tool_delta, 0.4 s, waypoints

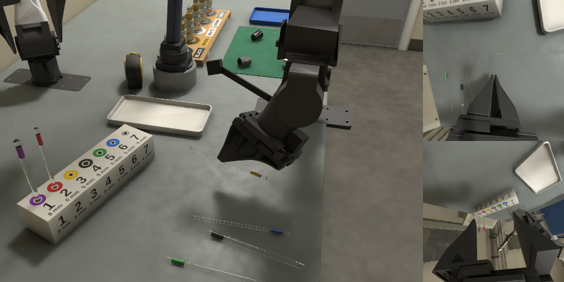R -301 300 672, 31 84 -44, 80 1 60, 75. L 19 437 531, -47 88 -9, 56 38 74, 4. Camera 491, 0 61 79, 100 0 0

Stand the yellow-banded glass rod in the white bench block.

L522463495518503553496
